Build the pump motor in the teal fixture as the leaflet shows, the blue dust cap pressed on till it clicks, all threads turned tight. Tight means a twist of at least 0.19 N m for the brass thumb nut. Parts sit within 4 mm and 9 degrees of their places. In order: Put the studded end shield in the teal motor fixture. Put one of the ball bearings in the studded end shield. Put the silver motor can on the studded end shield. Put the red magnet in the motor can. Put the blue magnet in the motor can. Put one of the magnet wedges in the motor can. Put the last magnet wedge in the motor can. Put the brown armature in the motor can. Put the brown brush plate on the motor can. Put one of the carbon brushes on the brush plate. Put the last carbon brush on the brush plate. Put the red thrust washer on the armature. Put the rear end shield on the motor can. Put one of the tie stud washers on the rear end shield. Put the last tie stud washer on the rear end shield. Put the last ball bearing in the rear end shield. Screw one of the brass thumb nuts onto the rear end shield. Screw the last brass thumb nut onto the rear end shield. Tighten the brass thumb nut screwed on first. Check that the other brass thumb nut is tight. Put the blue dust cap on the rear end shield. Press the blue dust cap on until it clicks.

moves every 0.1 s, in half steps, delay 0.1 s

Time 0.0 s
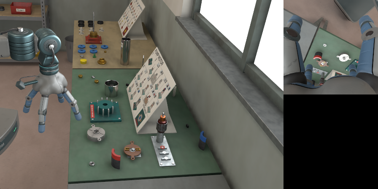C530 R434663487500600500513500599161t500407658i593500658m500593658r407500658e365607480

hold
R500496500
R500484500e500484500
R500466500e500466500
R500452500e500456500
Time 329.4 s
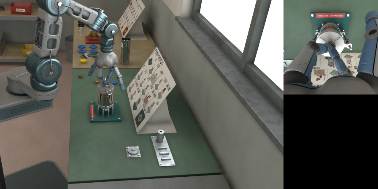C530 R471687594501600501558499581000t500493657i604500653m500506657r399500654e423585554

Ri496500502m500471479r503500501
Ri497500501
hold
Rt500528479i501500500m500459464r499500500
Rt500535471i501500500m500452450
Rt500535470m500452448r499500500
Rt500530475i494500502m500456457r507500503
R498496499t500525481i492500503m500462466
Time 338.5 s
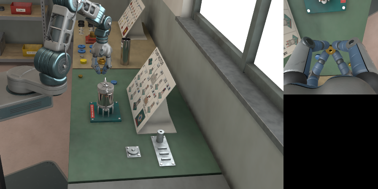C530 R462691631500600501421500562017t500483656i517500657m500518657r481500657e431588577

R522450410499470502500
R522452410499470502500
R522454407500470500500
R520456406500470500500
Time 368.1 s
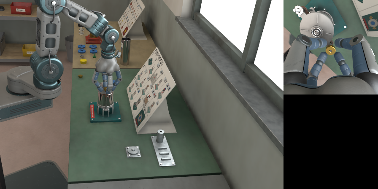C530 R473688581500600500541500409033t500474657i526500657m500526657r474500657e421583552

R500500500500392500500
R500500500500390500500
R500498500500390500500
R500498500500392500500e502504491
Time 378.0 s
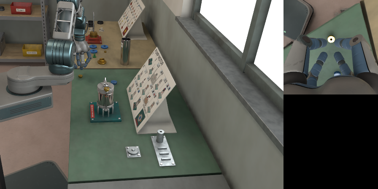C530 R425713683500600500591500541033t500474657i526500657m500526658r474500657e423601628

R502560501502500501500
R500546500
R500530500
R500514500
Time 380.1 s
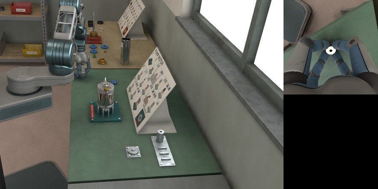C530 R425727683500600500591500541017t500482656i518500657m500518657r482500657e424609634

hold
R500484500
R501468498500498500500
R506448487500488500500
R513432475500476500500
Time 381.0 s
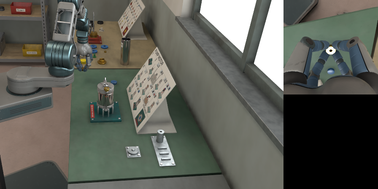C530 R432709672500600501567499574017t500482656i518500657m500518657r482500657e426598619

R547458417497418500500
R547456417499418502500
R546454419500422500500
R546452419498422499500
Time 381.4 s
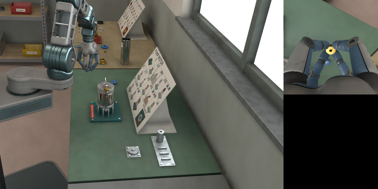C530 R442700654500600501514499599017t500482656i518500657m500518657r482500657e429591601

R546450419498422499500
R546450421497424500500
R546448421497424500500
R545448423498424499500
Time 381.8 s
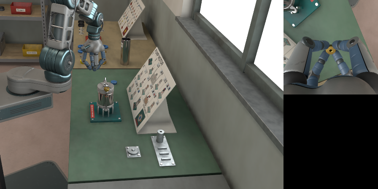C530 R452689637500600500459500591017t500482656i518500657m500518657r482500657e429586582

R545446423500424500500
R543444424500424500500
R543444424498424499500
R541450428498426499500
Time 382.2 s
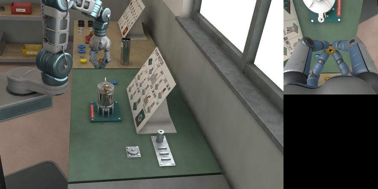C530 R460679622500600501421499561017t500482656i518500657m500518657r482500657e425584566

R535470438497436500500
R528494453497450500500
R517524473498470499500
R507540488500486500500
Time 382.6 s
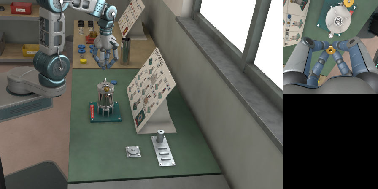C530 R468673608500600500401500516017t500482656i518500657m500518657r482500657e422584558

R501530496
hold
R500500500
hold
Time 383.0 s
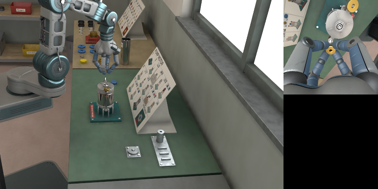C530 R469678607500600500401500512017t500482656i518500657m500518657r482500657e423584559

hold
hold
R500514500
R500526500
R500526500
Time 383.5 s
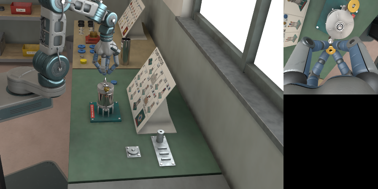C530 R469680607500600500401500512017t500482656i518500657m500518657r482500657e424584560

R498518499
R500514500
R500514500
hold
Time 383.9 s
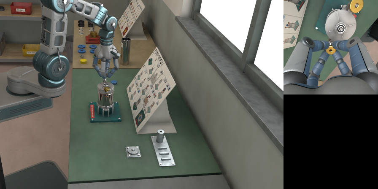C530 R469684607500600500401500513017t500482656i518500657m500518657r482500657e425584561

hold
hold
R500510500
R500518500
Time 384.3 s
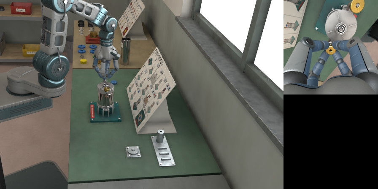C530 R469685607500600500401500513017t500482656i518500657m500518657r482500657e425584561

R500514500
hold
Rt500517491m500471481
R500502500
R500502500500506500500
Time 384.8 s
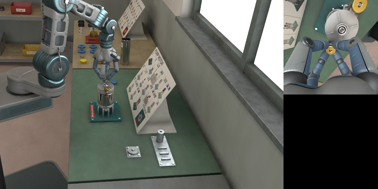C530 R469687607500600500401500512017t500482656i518500656m500518657r482500657e426585562

R500502500500542500500
R500502500498584499500
R500502500498604499500
R500502500500608500500e504500498
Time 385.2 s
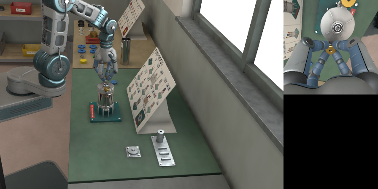C530 R469687607500600500409500541017t500482657i518500656m500518657r482500657e426584563

R500502500500608500500
R500502500500608500500
R500502500500608500500
R500502500500608500500
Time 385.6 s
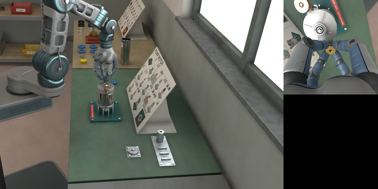C530 R469687607500600500456500590017t500482657i518500656m500518657r482500657e426584563

R500502500500608500500
R500502500500608500500
R500502500500608500500
R500502500500608500500
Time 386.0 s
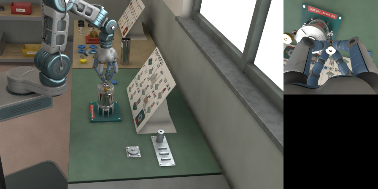C530 R469687607500600500543500590017t500482657i518500656m500518657r482500657e426584563

R500502500500606500500
R500502500500606500500e503502500
R500502500500608500500
R500502500500608500500
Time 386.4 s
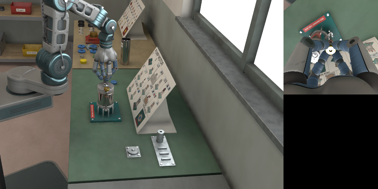C530 R469687607500600500594500533017t500482657i518500656m500518657r482500657e426584563

R500502500500608500500
R500502500502606501500
R500502500502606501500
R500502500500608500500
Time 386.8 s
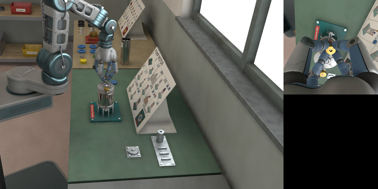C530 R469687607500600500590500456017t500482657i518500656m500518657r482500657e425583564

R500502500500608500500
R500502500500606500500e500500503
R500502500500606500500
R500502500500608500500
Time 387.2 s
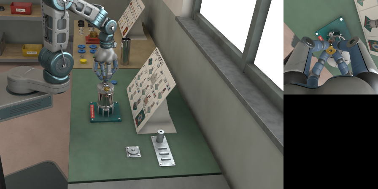C530 R469687607500600500532500405017t500482657i518500656m500518657r482500657e425583565

R500502500500608500500
R500502500500600500500
R500502500500564500500
hold
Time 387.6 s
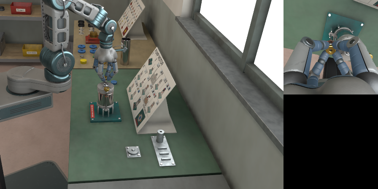C530 R469687607500600500457500410017t500482657i518500656m500518657r482500657e424583566

hold
hold
Rt500509496i486499493m500484492r514499493
R500502500500488500500t500499500i499500500m500499500r499500500
R500502500500450500500t500498500i502500500m500502500r498500500
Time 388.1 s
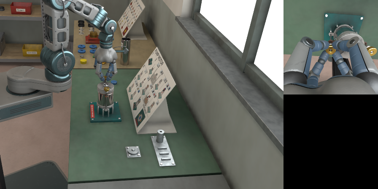C530 R469687607500600500448500415017t500482657i518500656m500518657r482500657e423583567

R500502500500410500500t500496500i504500500m500504500r496500500
R500502500500390500500t500495500i506500500m500506500r495500500
R500500500500388500500t500494500i506500500m500507500r494500500e509502489
R500500500500388500500t500497500i504500500m500504500r496500500
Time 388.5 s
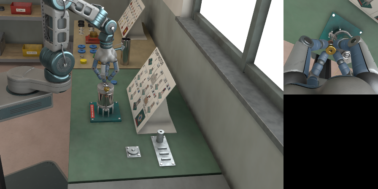C530 R469688607500600500500500400026t500478657i522500657m500522657r478500657e424583566

R500500500500388500500
R502500501500388500500
R500498500500390500500
R500498497500390500500
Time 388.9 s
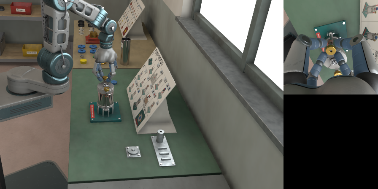C530 R469688607500600500573500432033t500474657i526500657m500526658r474500657e425583565

R500500500500388500500
R502500501500388500500i500500501
R502500501500388500500
R500500500499388502500
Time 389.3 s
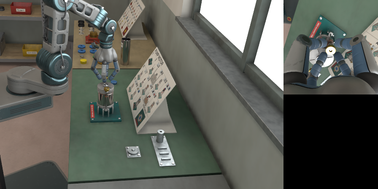C530 R469687607500600500600500507033t500474657i526500657m500526658r474500657e426584564

R500500500499390502500
R500500500500390500500
R500500500500388500500
R500500500500388500500
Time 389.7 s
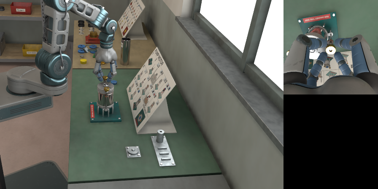C530 R469687607500600500563500578033t500474657i526500658m500526658r474500657e426584563

R500500500500388500500
R500500500500388500500
R499498502500390500500
R500498500500390500500
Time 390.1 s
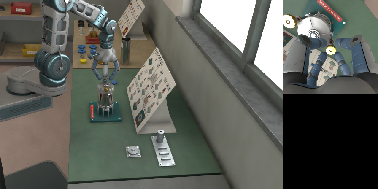C530 R469687607500600500485500599033t500474657i526500658m500526658r474500657e426584563

R500500500500388500500
R500500500500388500500
R500500500500388500500
R500500500500388500500
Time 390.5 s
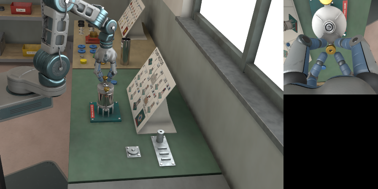C530 R469687607500600500417500556033t500474657i526500658m500526658r474500657e426584563

R500500500500390500500
R500500500500390500500
R500500500500396500500
R500498500500434500500
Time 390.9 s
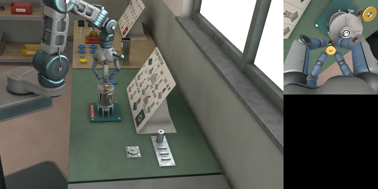C530 R469687607500600500401500488033t500474657i526500658m500526658r474500657e427584563

R500498500500476500500
hold
hold
Rt500504501i494500500m500495500r504500501
R500500500500502500500
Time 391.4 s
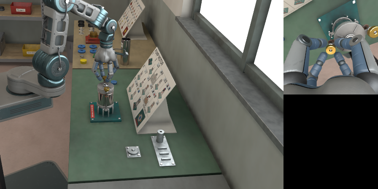C530 R469687607500600500413500451033t500474657i526500658m500526658r474500657e426584562

R500500500500504500500t500504500i494500499m500495500r504500500
R500500500500512500500t500506500i494500500m500495500r505500500
R500500500500548500500t500506500i494500500m500495500r506500500e499504494
R500500500500588500500t500505500i497500500m500495500
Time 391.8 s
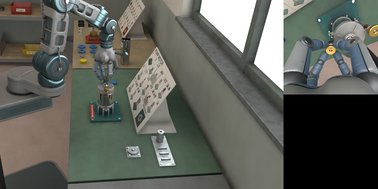C530 R469687607500600500411500454023t500479658i520500658m500521658r478500658e426584563

R498502499500608500500t500502499i497500498m500497498r502500499
R499502502500610500500t500509495i486500493m500486493r513500493
R499502502500612500500t500516491i475500486m500476486r523500486
R500502500500612500500t500520488i469500480m500470481r529500481
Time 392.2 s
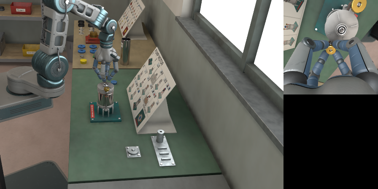C530 R469687607500600500403500524019t500482658i519500658m500520658r481500658e426585562

R499500502500612500500i470500481r528500483
R499500502500612500500
R499500502500610500500
R500500503500610500500
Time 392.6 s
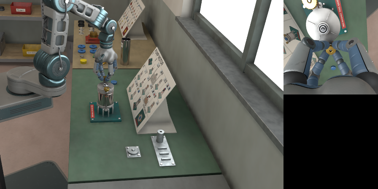C530 R469687607500600500452500588017t500483657i518500657m500519657r482500657e426584563

R502500501500612500500e504500498
R502500501500612500500
R502500501500612500500
R502500501500612500500
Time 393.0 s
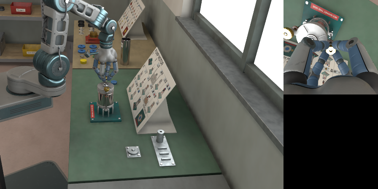C530 R469687607500600500521500598017t500483657i518500658m500519657r482500657e426584563

R502500501500612500500
R502500501500612500500
R502500501500612500500
R502500501500612500500
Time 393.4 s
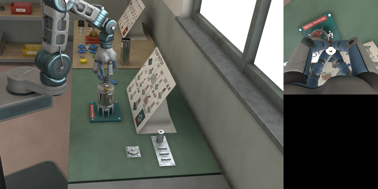C530 R469687607500600500591500542017t500483657i518500657m500518657r482500657e426584564

R502500501500610500500
R501500498500610500500e500502497
R501500498500612500500
R501500498500612500500
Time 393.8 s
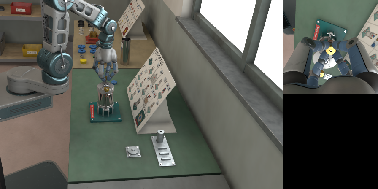C530 R469687607500600500593500462017t500483657i518500657m500519657r482500657e426584564

R500500500498612499500
R501500498500612500500
R501500498500612500500
R501500498500612500500
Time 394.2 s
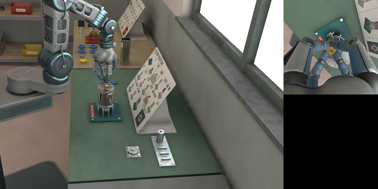C530 R469688607500600500535500406017t500483657i518500657m500519657r482500657e425583565

R500500500500612500500e499500502
R500500500500604500500
R498500499500566500500
hold
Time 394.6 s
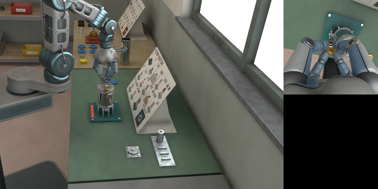C530 R469688607500600500457500410017t500483657i518500657m500518657r482500657e424583566

Rt500516492i473500484m501474485r524500486
Rt500516491i473500483m501474484r525500485
Rt500513493i478500487m501479488r520500488
Rt500505498i492500497m500492497r507500497
R500500500500490500500t500499500i501500500m500501500r499500500
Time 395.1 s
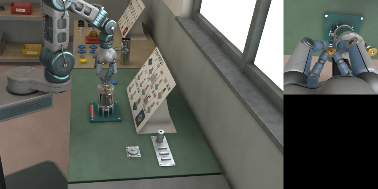C530 R469688607500600500448500415017t500483657i518500657m500519657r482500657e424583566

R500500500500450500500t500497500i503500500m500503500r497500500
R500500500500410500500t500495500i505500500m500505500r495500500
R500500500500392500500t500493500i507500500m500507500r493500500
R500500500500390500500t500494500i506500499m500505500
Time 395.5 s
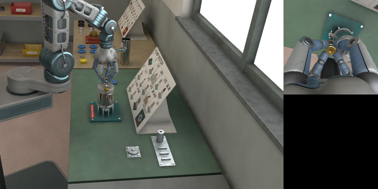C530 R469688607500600500479500402024t500479657i521500658m500522657r478500657e424583565

R500500500500388500500t500497500i503500499m500502500r497500500
R500500500500388500500
R500500500500388500500r501500500
R500500500500388500500
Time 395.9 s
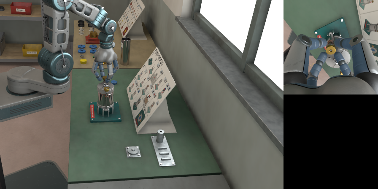C530 R469688607500600500558500418033t500474657i526500657m500526658r473500657e425583565

R500500500500388500500
R500500500499388502500
R500500500499388502500
R500500500500388500500
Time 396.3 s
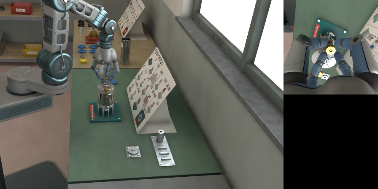C530 R469688607500600500599500487033t500474657i526500657m500526658r474500657e425584564

R500498500500388500500
R500498500500388500500
R502500501500390500500
R500500500500390500500
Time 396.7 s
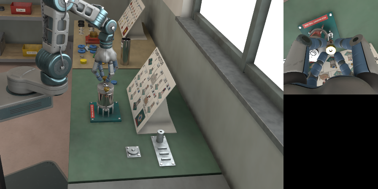C530 R469687607500600500576500564033t500474657i526500657m500526658r474500657e426584564

R500500500500388500500
R500500500500388500500
R500500500500388500500
R500500500500388500500
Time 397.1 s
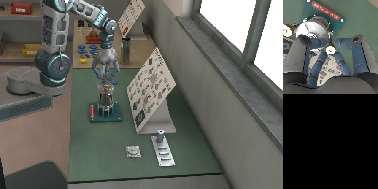C530 R469687607500600500505500600033t500474657i526500657m500526658r474500657e426584563

R500500500500388500500
R500500500500388500500
R500500500500388500500
R500500500500388500500
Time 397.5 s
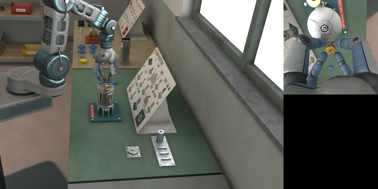C530 R469687607500600500430500571033t500474657i526500657m500526658r474500657e426584563

R500500500500388500500
R500500500500388500500
R500500500500388500500
R500500500501396498500
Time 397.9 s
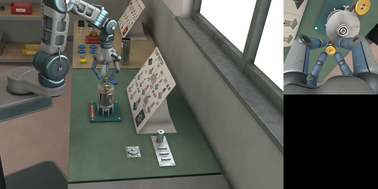C530 R469688607500600500400500496033t500474657i526500657m500526658r474500657e427584563

R500498500501434498500
R500498500500476500500
hold
hold
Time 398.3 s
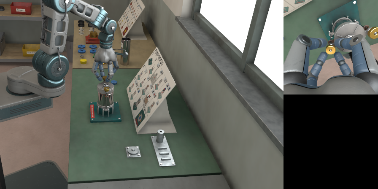C530 R469687607500600500414500449033t500474657i526500657m500526658r474500657e426584562

R500500500500502500500t500505500i496500500m500495500r505500500
hold
R500500500500504500500t500505500m500495500r505500500
R500500500500512500500t500505500i496500500m500495500r505500500
